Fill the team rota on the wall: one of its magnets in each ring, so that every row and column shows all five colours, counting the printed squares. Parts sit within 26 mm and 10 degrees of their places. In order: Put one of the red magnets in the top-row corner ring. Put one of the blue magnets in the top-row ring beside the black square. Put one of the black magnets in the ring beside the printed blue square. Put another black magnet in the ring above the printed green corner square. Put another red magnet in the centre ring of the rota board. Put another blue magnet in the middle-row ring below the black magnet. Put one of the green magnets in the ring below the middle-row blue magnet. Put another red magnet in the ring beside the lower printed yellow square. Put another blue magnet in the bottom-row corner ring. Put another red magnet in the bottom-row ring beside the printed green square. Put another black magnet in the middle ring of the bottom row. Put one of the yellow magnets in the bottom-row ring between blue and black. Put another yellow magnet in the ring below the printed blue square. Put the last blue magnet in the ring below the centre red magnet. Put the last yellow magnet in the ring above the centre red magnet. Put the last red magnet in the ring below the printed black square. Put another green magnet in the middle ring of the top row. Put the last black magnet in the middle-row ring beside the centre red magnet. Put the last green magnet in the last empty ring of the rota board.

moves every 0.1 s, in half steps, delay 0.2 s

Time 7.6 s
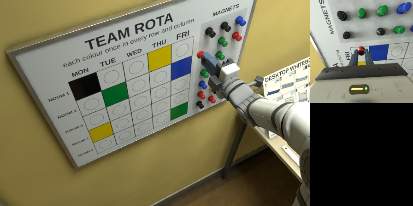C551 R528644412455500589499600500019e557585288

R475496523
R491500519
R495500513
R497502506501500499509
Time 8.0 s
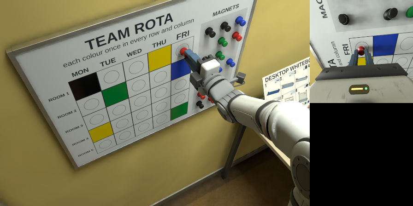C551 R519642416455500589500600500021e556586290

R498502504501500499497
hold
hold
R499500499500500500496
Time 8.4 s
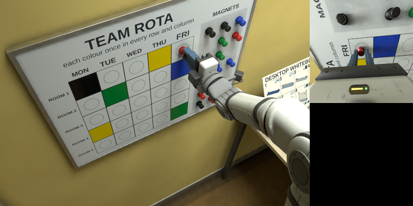C551 R519643416455500589500600500020e555586291

R500498500500500500509
hold
hold
R500500500
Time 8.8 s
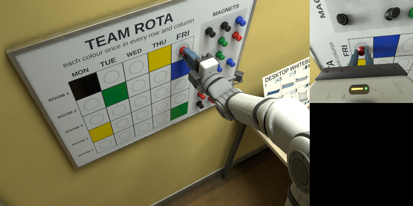C551 R519643416455500589500600500019e555586291

hold
R499500501500500500510
R498500504500500500506
R497500506500500500505
R497500506
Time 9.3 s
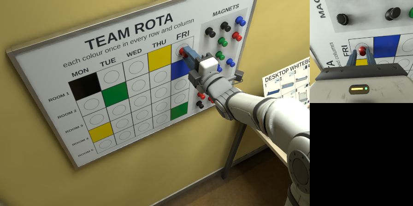C551 R518643417455500589500600500029e555586291

R498500504500500500517
R498500504
hold
hold
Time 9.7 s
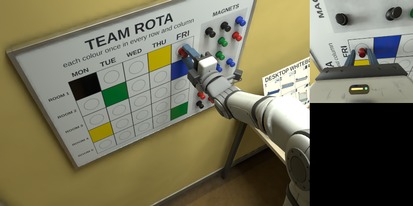C551 R518643418455500589500600500043e555586292

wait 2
R515500478
R534502460
R558494468
R575488496500500500493
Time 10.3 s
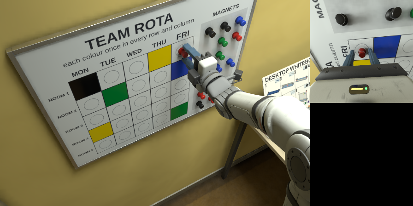C551 R521643414455500589500600500043e556585289

R584484526
R588482541
R589480546
R589480546
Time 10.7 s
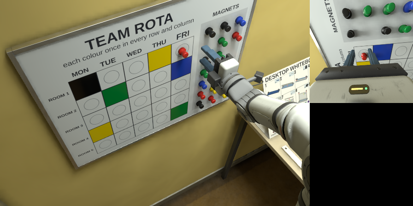C551 R539640417455500589501600500036e560585289

R587480547
R587480547
R581482543
R567484536
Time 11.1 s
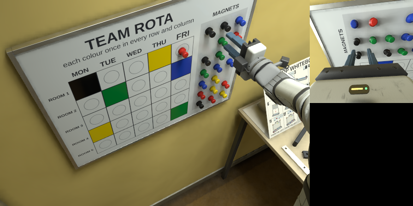C551 R558635427455500589501600500036e566588297

R543490528
R519496523
R507498513
hold
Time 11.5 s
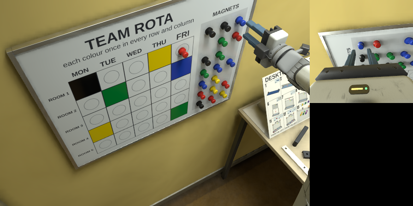C551 R568633433455500589501600500036e570590303

hold
hold
R489498518499500501500
R480498532
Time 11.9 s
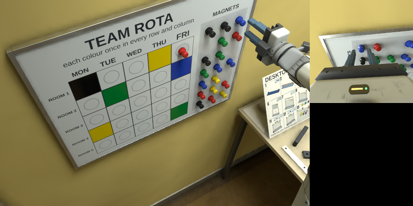C551 R569633434455500590501600500036e570590303

R485500528
R494500514500500500465
R498498504
R499498501
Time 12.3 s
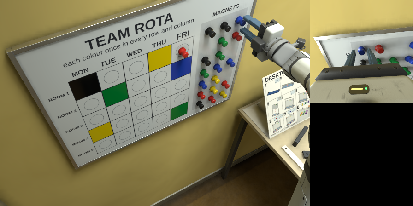C551 R566633439455500589500600499036e570591307

R499500501
hold
hold
hold
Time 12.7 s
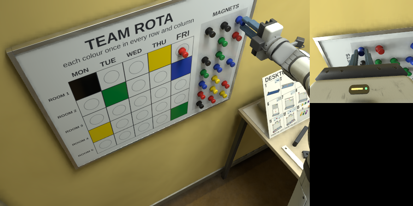C551 R566633440455500589500600499019e570591307

hold
R499498499
R503498489
R511498474
R516500455
R514500451
R508500468
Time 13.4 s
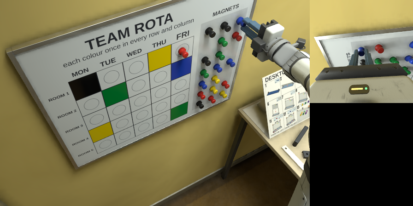C551 R567633436455500589500600500019e569590303

hold
hold
hold
R476502489500500500509
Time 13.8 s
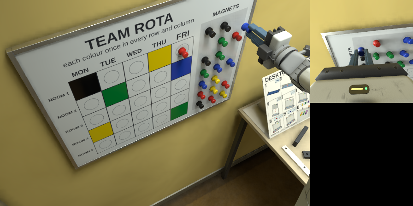C551 R569633430455500589500600500019e569589300

R450504476
R424506462
R410506453
R401508450500500500509
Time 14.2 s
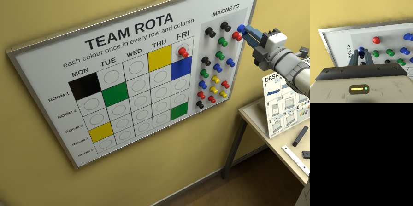C551 R562634427455500590500600500019e565587295

R400508451
R401510450
R401510450
R401510450
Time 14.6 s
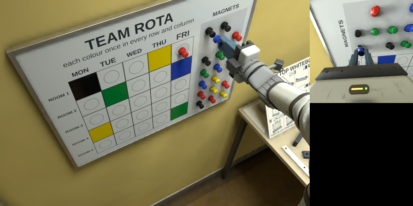C551 R540636416456500590500600500019e560585285

R401510453
R401508453
R403508451501498499500
R401510450
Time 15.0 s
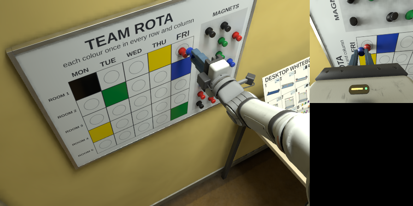C551 R518638406456500590500600499019e557584278

R401510453
R401510453
R403508451
R404508453
